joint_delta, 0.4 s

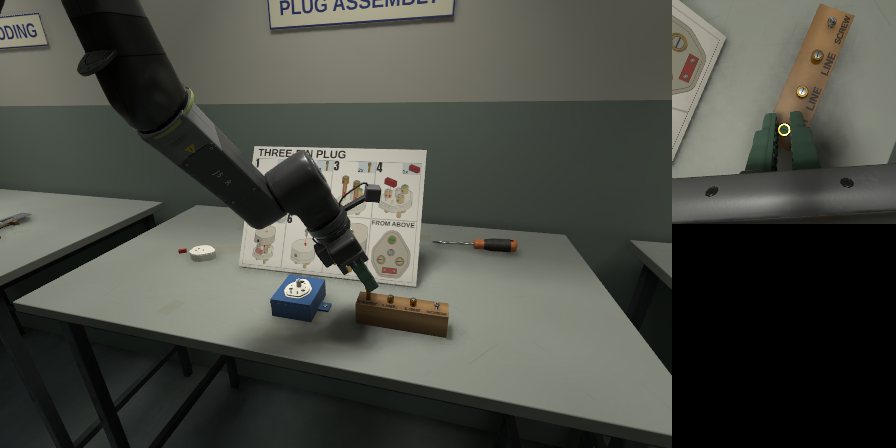R joints 11 50 88 -48 29 87, 642 -238 81, 27 -42 -87, -84 -54 0, 10. Torso joints 500. Base. Camera 130 -383 417, 86 34 -39, 36 -93 -3

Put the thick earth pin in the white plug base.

R492447477671524219490 B500500500
